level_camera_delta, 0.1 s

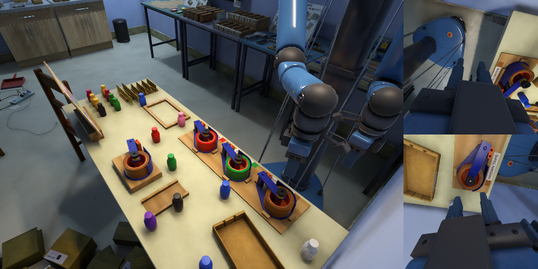R 254 496 427, 0 100 0, 50 0 86, 38. L 474 542 494, 0 100 0, -78 0 -62, 29. Base. Camera 694, 0 66 75, 100 0 0

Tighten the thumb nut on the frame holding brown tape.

done
